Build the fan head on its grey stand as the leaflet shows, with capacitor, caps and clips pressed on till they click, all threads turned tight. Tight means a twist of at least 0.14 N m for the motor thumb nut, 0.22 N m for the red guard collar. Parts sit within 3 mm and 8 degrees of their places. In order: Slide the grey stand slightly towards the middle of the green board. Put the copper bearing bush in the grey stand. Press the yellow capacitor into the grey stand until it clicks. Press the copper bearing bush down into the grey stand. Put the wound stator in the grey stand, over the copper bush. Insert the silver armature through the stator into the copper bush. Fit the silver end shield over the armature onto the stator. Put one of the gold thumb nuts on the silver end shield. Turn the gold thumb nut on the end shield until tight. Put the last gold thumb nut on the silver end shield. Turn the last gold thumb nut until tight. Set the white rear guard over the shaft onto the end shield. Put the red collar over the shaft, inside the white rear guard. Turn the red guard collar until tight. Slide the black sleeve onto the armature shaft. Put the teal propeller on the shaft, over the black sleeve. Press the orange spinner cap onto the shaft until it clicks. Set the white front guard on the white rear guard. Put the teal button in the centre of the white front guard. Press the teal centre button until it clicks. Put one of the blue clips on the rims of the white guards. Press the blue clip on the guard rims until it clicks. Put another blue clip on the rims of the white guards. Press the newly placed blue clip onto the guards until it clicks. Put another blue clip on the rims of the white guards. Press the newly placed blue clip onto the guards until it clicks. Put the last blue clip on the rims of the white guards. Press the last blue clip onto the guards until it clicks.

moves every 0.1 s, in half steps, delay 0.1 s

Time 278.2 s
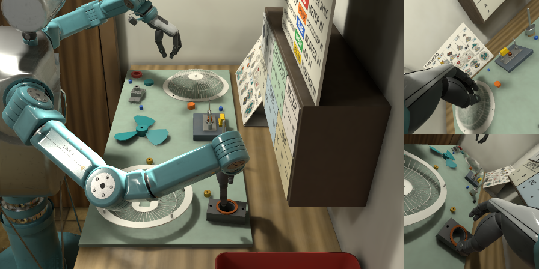C532 R521690486500600500514500599069t515504624i524589625m506589625e456665457 L475662641500600500400500500008t515465625i523441626m507441625e400644687

R499506498499500498500 L497498504
hold
hold
hold
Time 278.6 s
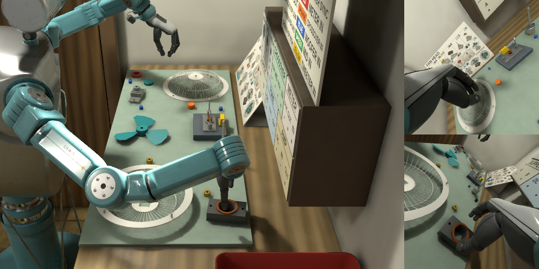C532 R521691485500600500513500599069t515504624i524589625m506589625e455665457 L474662642500600500400500500008t515465625i523441626m507441625e400644687

R502504499
R504512500
R504528500
R504538500501500502500
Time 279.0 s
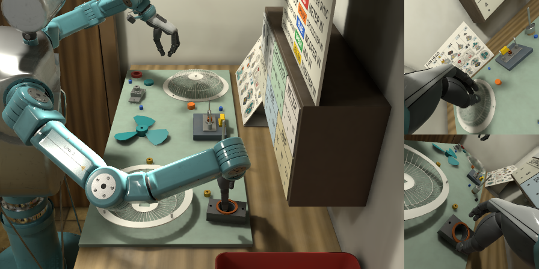C532 R522694485500600500514500599069t515504624i524589625m506589625e455666458 L474662642500600500400500500008t515465625i523441626m507441625e400643687

R502544499
R502542499
R502530499
R500520500
